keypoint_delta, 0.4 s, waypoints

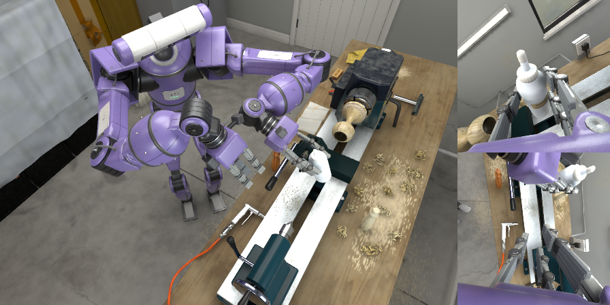R 16 708 479, 47 88 -2, 57 -33 -75, 24. L 222 747 535, 77 36 -52, -63 34 -70, 50. Camera 1050, -4 79 61, 100 6 0

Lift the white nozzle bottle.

R553463477514483545508498536 L459516492486500490487480460
